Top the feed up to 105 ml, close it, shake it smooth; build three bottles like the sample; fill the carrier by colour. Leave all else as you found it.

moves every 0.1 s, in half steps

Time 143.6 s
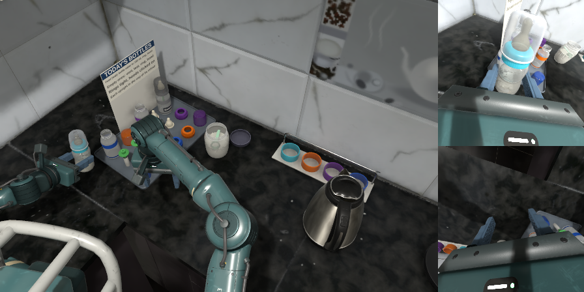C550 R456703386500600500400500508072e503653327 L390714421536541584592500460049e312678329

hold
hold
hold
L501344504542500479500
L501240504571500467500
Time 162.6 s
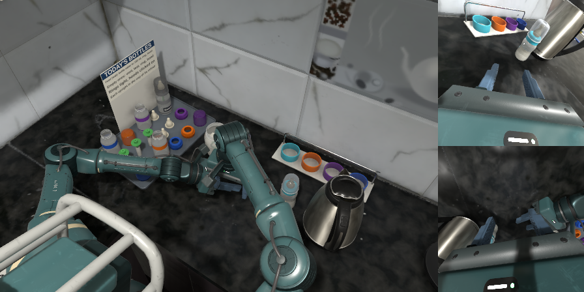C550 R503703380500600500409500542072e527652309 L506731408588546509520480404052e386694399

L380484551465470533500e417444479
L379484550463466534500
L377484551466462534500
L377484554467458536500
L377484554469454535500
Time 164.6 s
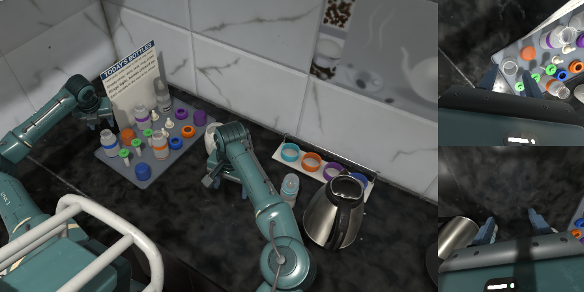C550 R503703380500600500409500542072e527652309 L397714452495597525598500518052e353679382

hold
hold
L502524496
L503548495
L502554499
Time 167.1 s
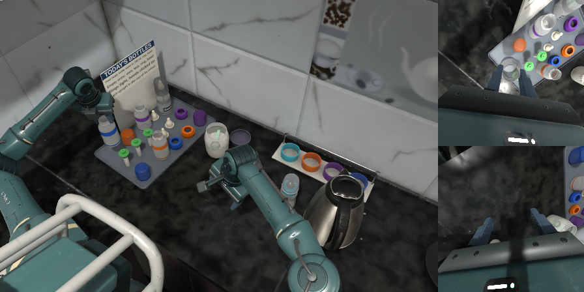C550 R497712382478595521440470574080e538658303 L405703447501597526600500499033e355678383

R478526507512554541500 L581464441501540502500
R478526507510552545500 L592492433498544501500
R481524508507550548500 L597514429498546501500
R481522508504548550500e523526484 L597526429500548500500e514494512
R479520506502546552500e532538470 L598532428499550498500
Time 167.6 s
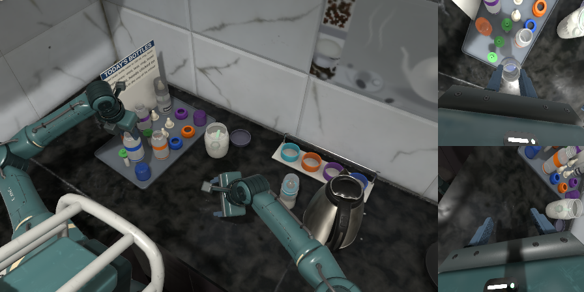C550 R491718384455578543497451587080e549665295 L430703429510596524591501458033e359677387

R481520505502544554500e534556468 L599530425499552498500
R481522505497540558500e527564473 L600534424500552500500
R482520506496536559500e521564475 L600532426499550498500
R479520506494532561500 L597532426499548498500
R479522506493530562500 L597530426500544500500
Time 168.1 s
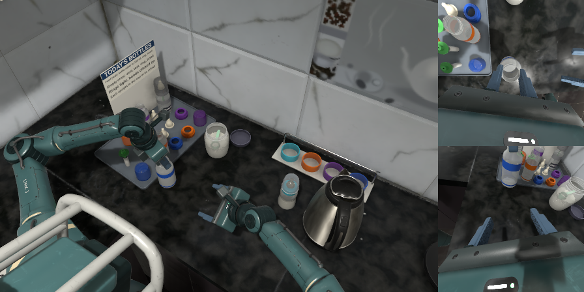C550 R486724386437550559550468580080e555682288 L456712409520597516562501421033e371677394

R481526505491526560500 L594528428500536500500
R480526503491520556500 L586528435499530498500e572500527
R482524504493514546500 L561536454499522498500
R487520503493510533500 L536544474500514500500
R491512502496504518500 L514548489500506500500
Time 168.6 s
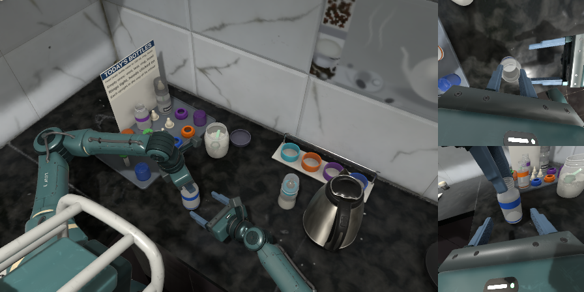C550 R482730387430527567569500572080e553706283 L473722396523597511543500410033e387679401

L503544498
R499500498 L498526501
hold
hold
hold
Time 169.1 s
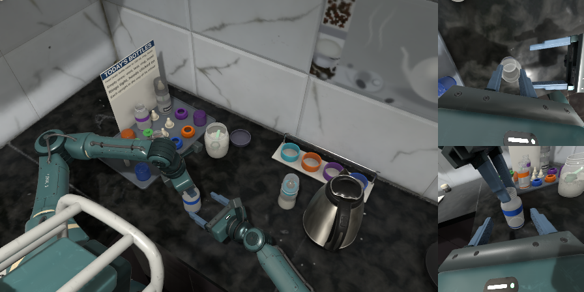C550 R482730387430526567569500572080e553708283 L473726396524596512543500410033e386681400

L499506498500500500519
hold
hold
hold
hold
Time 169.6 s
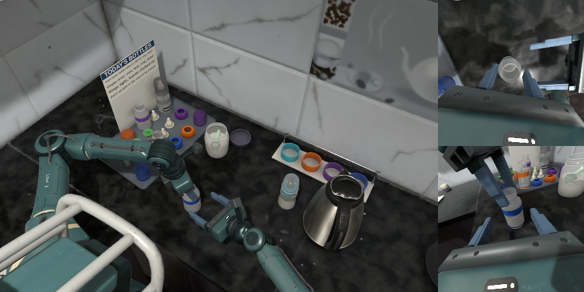C550 R482730387430526567569500573080e553708283 L473727396524596512543500410052e386681400

hold
L497476500
R498500504 L493452501498500501492
R484502518 L482446506498496501500
R469504535 L468456515497490502492
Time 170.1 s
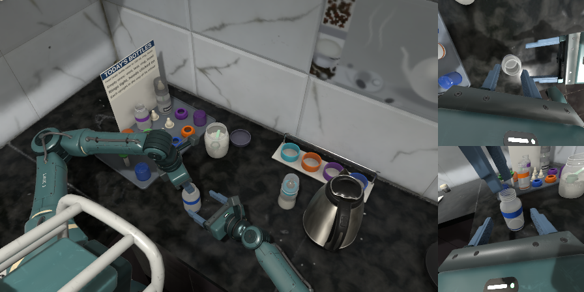C550 R480730389430526566569500573080e552708284 L471718397523597511545500411040e385679400

R463508540 L448476534492482503492
R464512536 L427496553491476505492
R466512532 L410508566488468507500
R471510528500500500492 L400512574487460510500
R482506516 L397512576487456510500
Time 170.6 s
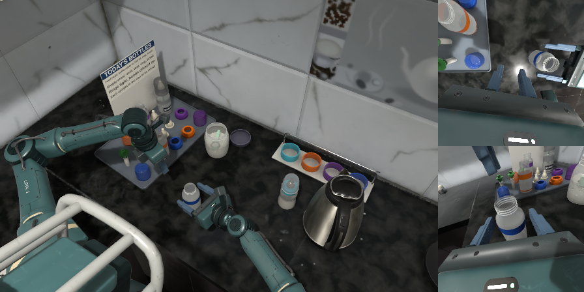C550 R471733398430526566569500573072e543710294 L448718412514599507569495428032e370679394

R494502505500500500492 L397510576489454511500
L395510577490454513500
R500500500500500500492 L397512576490456513500
L403510571493464511500
R500500500500500500492 L413508564495472509500
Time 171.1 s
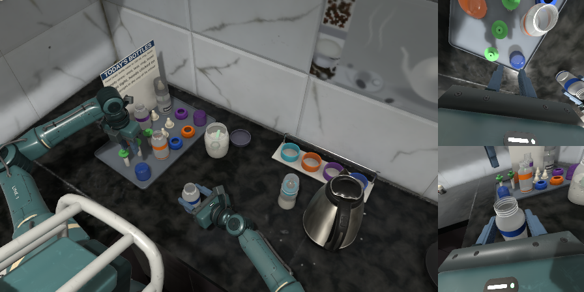C550 R471733398430526566569500573055e543710295 L421720432503600501591498459032e361680388

L433506550498480507500
R500500500500500500492 L456504535499488506500
L478502517
R502500499500500500492
hold
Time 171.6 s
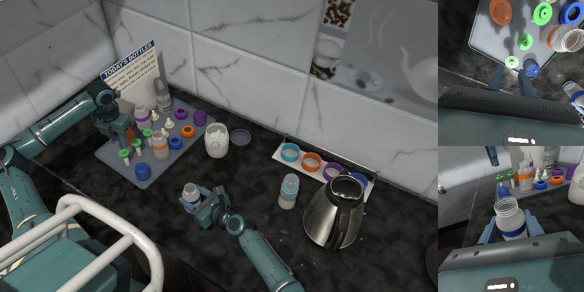C550 R471733398430526566569500573053e543710295 L412721438500600500594500466032e359680387

R500500500
hold
hold
hold
L503524500
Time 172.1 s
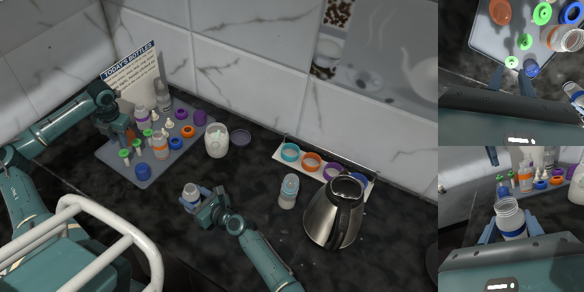C550 R471733398430526566569500573053e543710295 L413721438500600500594500466032e359680387

L504548499
L502556499500498500500
L500546500
L500526500
hold
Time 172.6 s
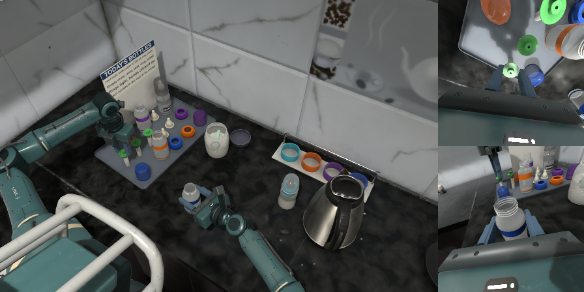C550 R471733398430526566569500573053e543710295 L413732438500600500594500467032e359681387

hold
L499500498500500500496
hold
L500500500500500500496
hold
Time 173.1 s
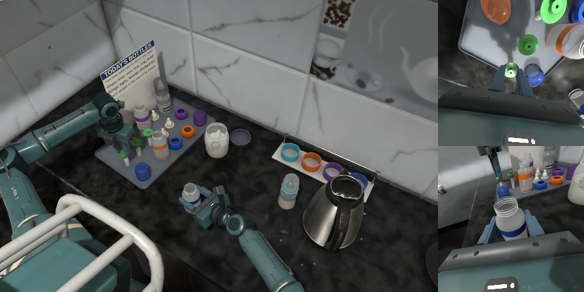C550 R471733398430526566569500573053e543710295 L413732438500600500594500467024e359681386

L500500500500500500496
hold
L500500500500500500496
hold
L500500500500500500496
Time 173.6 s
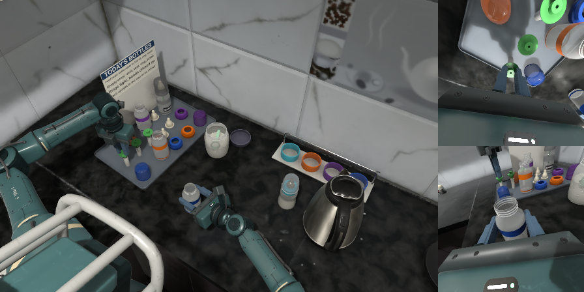C550 R471733398430526566569500573053e543710295 L413732438500600500594500467013e359681386

hold
L500500500500500500497
hold
L500500500500500500497
L500500500500500500497
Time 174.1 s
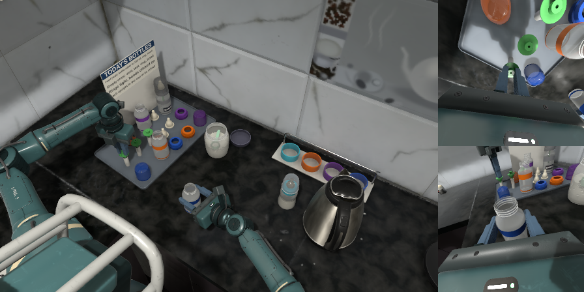C550 R471733398430526566569500573053e543710295 L413732438500600500594500467013e359681386

L500500500500500500497
L500500500500500500497
L500500500500500500506
L500496500
L500478500
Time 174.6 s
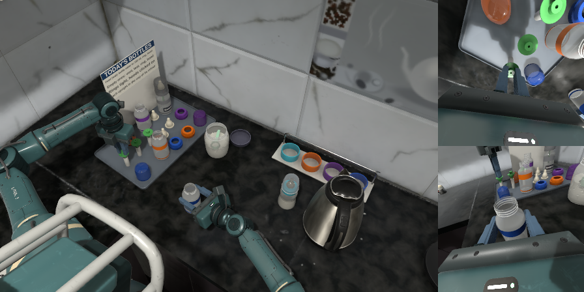C550 R471733398430526566569500573053e543710295 L413732438500600500594500467012e359681386

L500456500
L500444500
L502442499
Re500498500 L511442494500494500500e511486507
L522444485500484500500
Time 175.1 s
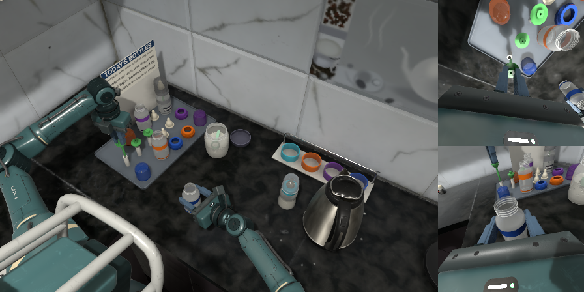C550 R471733398430526566569500573053e543710295 L415717437500600500595500470012e360679387

L545454467500474500500
L567470450498464501500
L587474439498450501500
L595474433499438498500
L595474430499432498500
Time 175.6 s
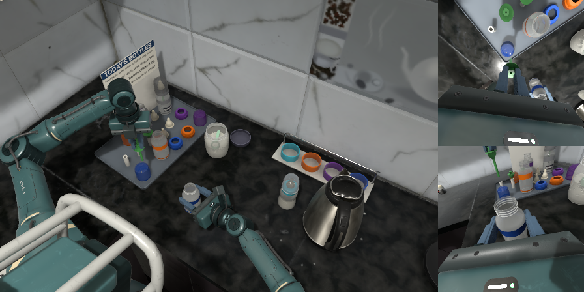C550 R471733398430526566569500573053e543710295 L435708422500600500599500513012e368677393

L595474430497430500500e565484530
L598472430497430500500e572480530
L598472430499430498500e577476526
L596474432499434498500e583470521
L595476433499442498500e584464516
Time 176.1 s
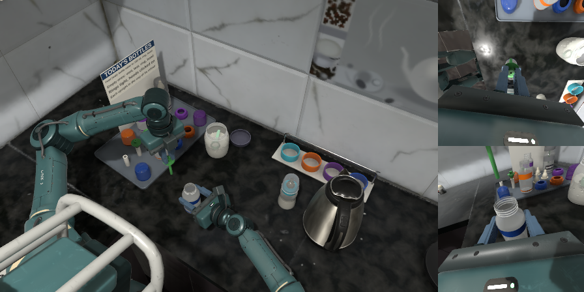C550 R471733398430526566569500573053e543710295 L461701404500600500573500568012e388671400

L579484442500456500500e573466509
L561494457500468500500
L534514476497480500500
L515528490499490498500
L503524498
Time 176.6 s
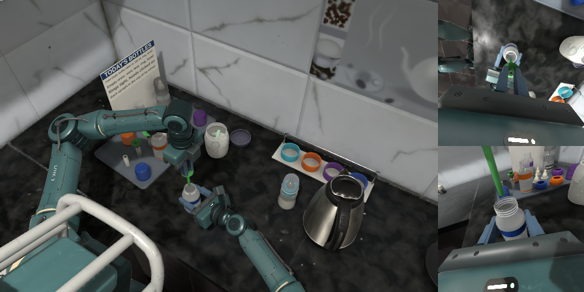C550 R471733398430526566569500573053e543710295 L473703396500600500557500582012e401667402

hold
L500500500
hold
hold
L500512500500500503500
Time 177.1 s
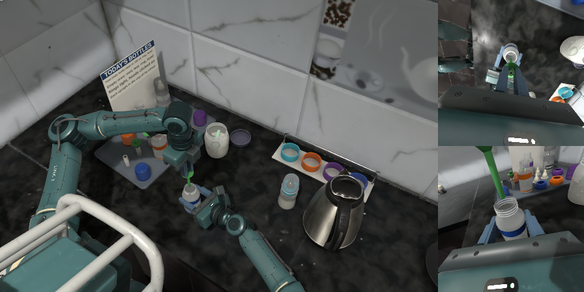C550 R471733398430526566569500573053e543710295 L473703396500600500557500582012e400668402

L501526502
L501538502
L498546501
L498550501
L500548500
